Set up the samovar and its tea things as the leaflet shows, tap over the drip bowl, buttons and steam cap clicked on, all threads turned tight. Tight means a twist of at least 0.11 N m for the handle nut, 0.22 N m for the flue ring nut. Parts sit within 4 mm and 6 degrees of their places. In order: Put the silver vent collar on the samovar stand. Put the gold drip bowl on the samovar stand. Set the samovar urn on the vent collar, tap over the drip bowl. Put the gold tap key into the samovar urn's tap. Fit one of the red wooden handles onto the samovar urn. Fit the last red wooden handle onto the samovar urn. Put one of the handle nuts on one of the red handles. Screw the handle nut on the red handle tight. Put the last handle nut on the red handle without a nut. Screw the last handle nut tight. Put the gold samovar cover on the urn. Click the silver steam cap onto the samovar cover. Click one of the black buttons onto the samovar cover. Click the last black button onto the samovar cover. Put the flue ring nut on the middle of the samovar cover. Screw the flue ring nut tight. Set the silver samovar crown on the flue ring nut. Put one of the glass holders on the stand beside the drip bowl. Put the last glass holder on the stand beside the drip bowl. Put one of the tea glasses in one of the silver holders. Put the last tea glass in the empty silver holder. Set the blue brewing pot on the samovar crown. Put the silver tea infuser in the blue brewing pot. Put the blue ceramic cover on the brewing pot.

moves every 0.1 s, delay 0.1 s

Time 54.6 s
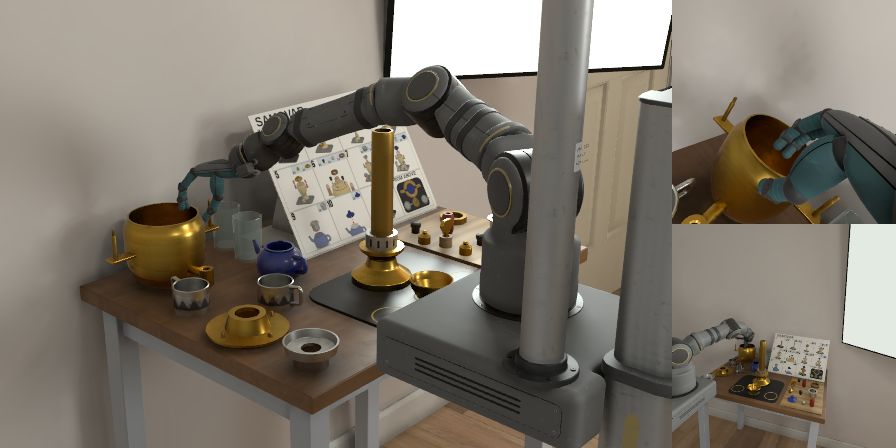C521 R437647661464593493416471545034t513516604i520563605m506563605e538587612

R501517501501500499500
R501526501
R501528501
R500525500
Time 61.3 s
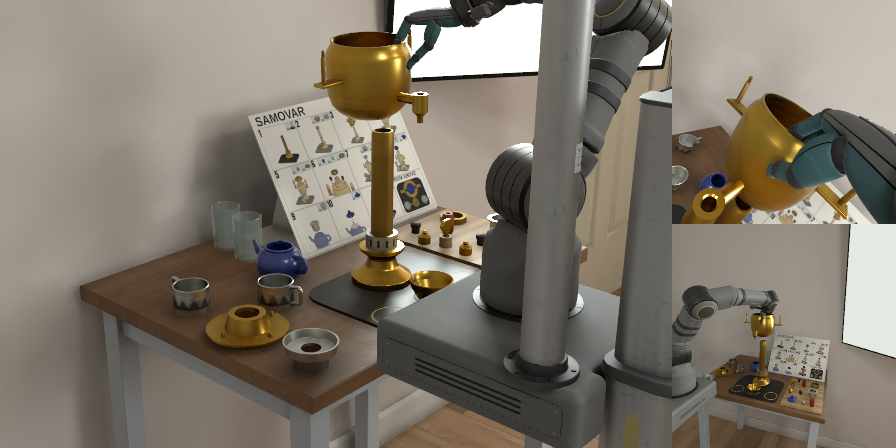C521 R534581656462592496415466540000t512534604i520549604m505542605e599552576

R513501500
hold
hold
R500497500501500503500
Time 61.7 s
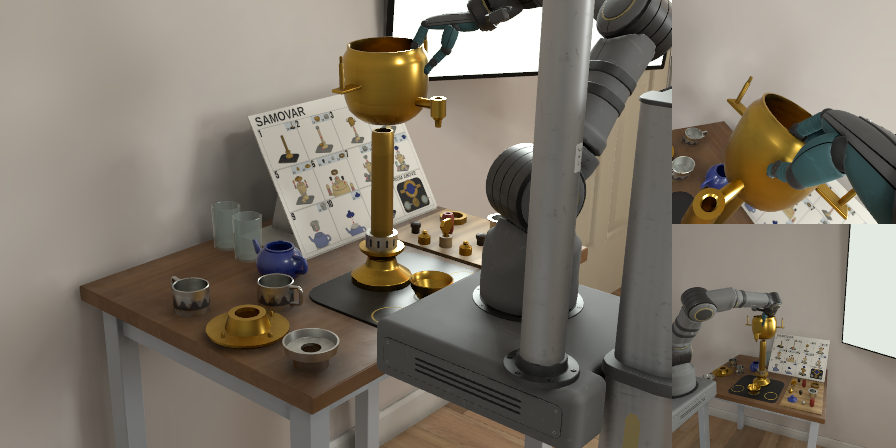C521 R537582656462592495415467540000t512534604i520549604m505542605e600552576

hold
R500498500501500503500
R500500499501500503500
R499502499500500503500
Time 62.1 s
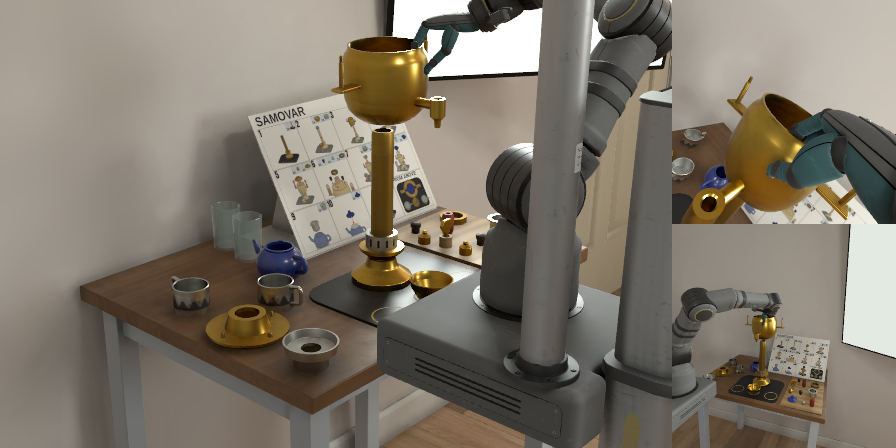C521 R537583656461592495415466540000t512534604i520549604m505542605e601553576

R499503499499500504500
R499504500
R499504500499500503500t502533481m499487492
R499502499
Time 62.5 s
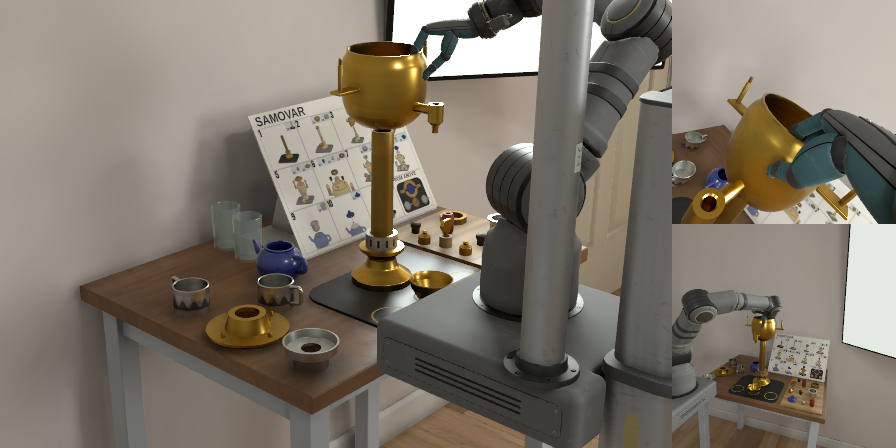C521 R536585656459591493416465541000t512534604i520549604m505542605e602554576

hold
hold
R501497500
hold
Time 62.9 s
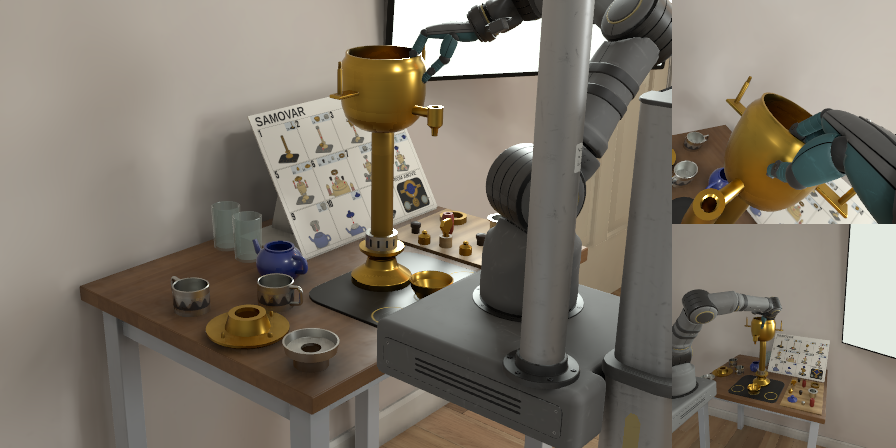C521 R536586656459591492416465541000t512534604i520549604m506542605e602554577

hold
hold
hold
R499497500
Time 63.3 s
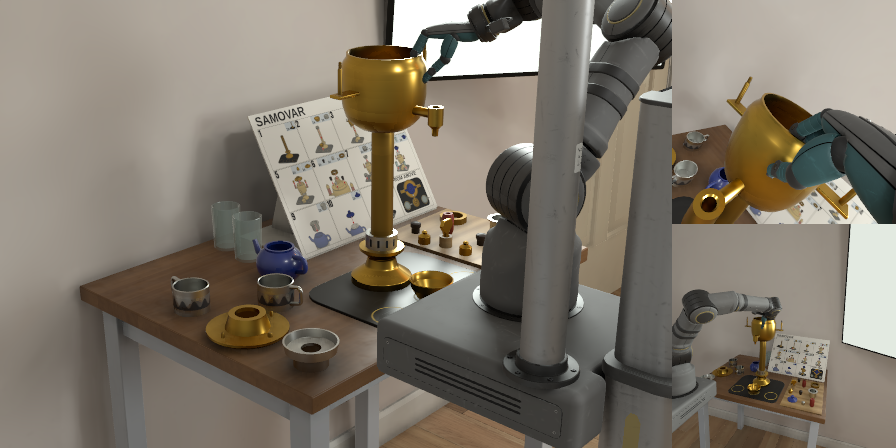C521 R536586656459591492416465541000t512534604i520549604m506542605e602554577

hold
hold
R500497499i499492498
hold
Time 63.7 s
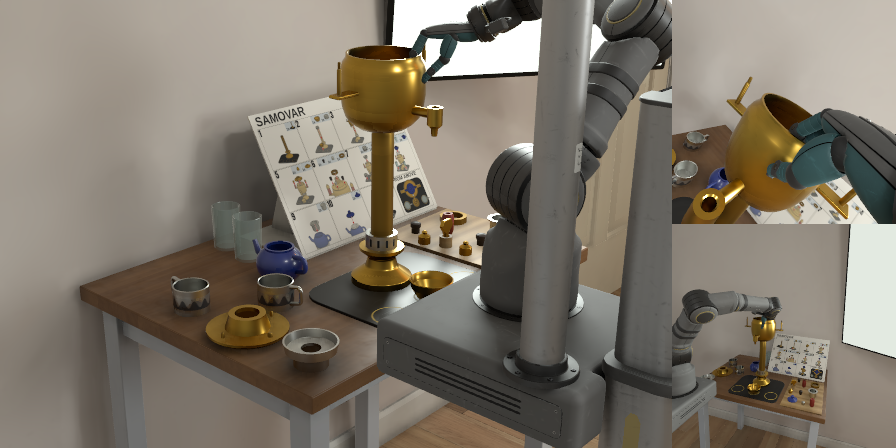C521 R536586656459591492416465541000t512534604i520549604m506542605e602554577

hold
R501499500t503533480i498490497
R501501500
R501506500
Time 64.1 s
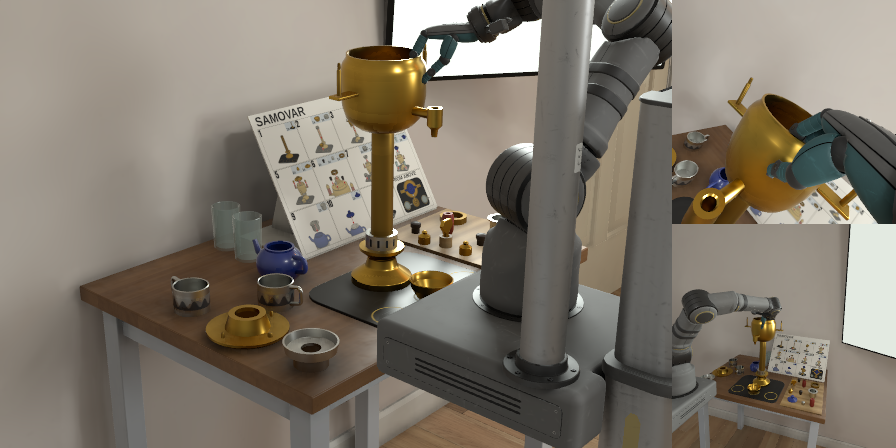C521 R536587656459591492416465541000t513534604i519551605m506542605e602554577

R500508500
R500506500
hold
hold
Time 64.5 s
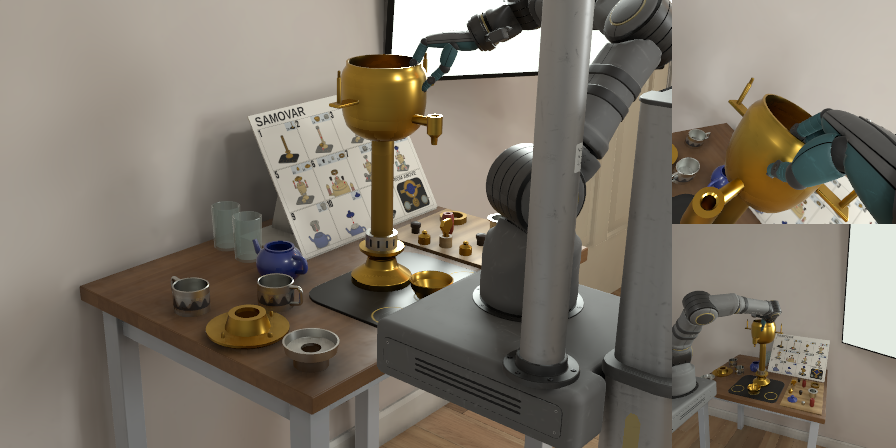C521 R536590656459591492416465541000t513534604i519551605m506542605e603555577

hold
R500507500501499502500
R499519501501498502500
R500530502501498502500
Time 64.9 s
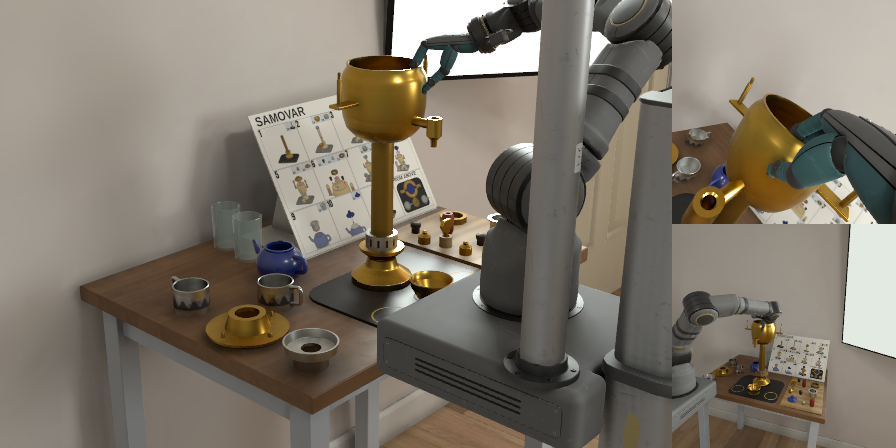C521 R536592655459591492416465541000t513534604i519551605m506542605e603555577

R500534502501498502500
R501536502502497502500
R500537501
R500537501501498502500
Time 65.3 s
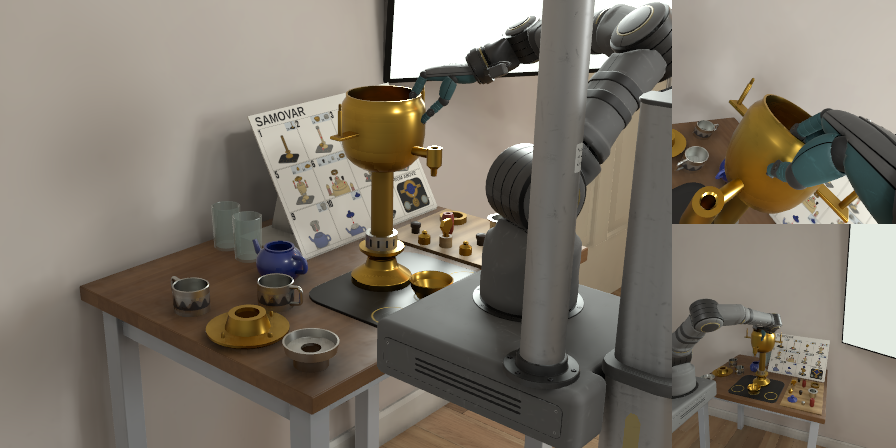C521 R536605656459591491414465538000t513534604i519551605m506542605e607560581

R500538500
R500538501
R500538500e505514510
R499537500e504515511
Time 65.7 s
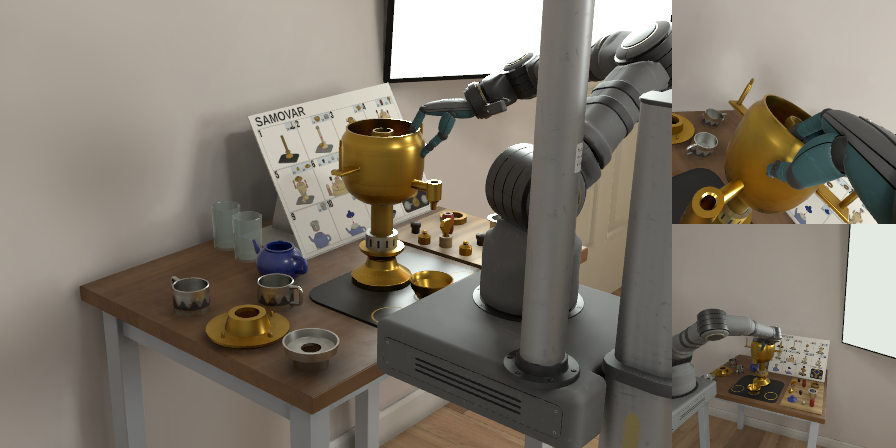C521 R536621657458590490414464537000t513534604i519551605m506542605e610567585

R499535500e505517510
R500527500e506517507
R500517500e505513505
R500507500e504507501
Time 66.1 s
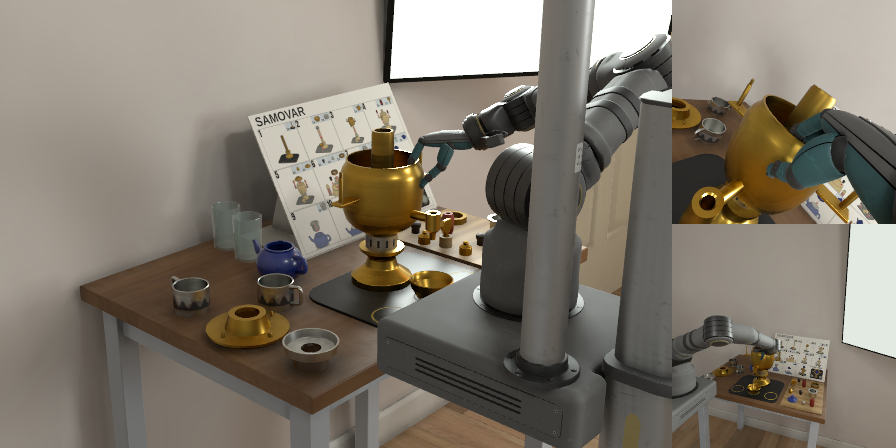C521 R536634657459590490414465537000t513533604i519551605m506542605e611573589

Re503505500
hold
hold
hold
R499500500500500500500t501527486i500492497m499491494
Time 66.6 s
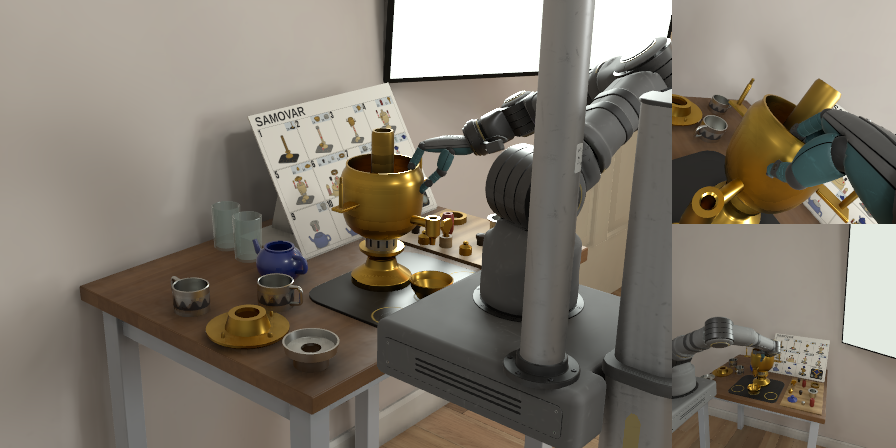C521 R536635657459591490414465537000t513533604i519551605m506542605e611573589

Rt500510496i500497499m499497498
Rt500499500i500501500m500501500
R499499500501500501500t500499500i500502500
Rt500498500i500502500m501502500
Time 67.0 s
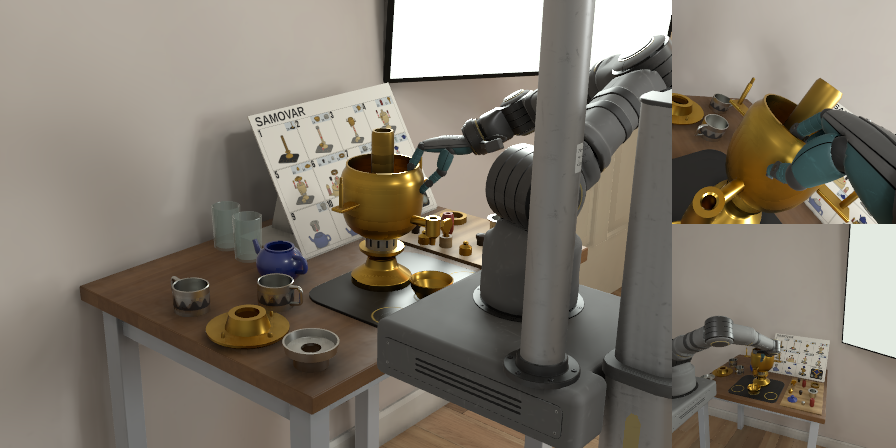C521 R536635657459591490414466537003t513532604i519552605m504543605e611573590

Ri500502500m501502500
Rt500494500i500506501m501508500
Rt500488499i500513500m501515500
Rt500488500
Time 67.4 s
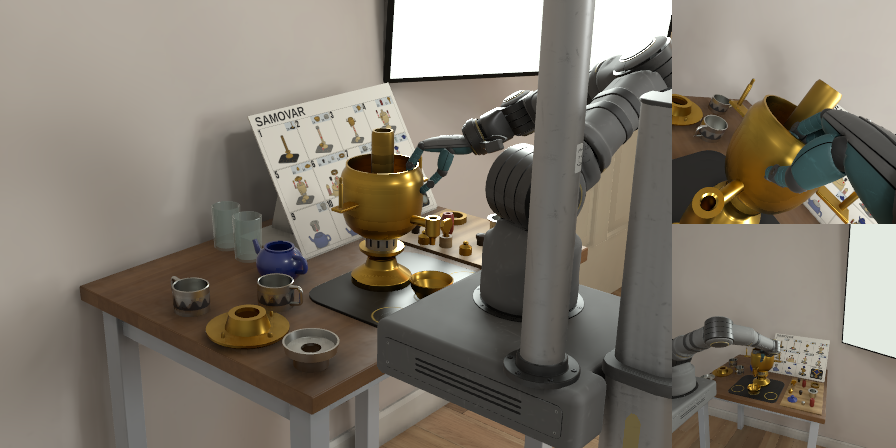C521 R536635656459591491414465537011t513528604i519556605m505548605e611573589

Rt500493500i500506500
Ri501499500m500504500
Ri501496500
R500498501i500495500
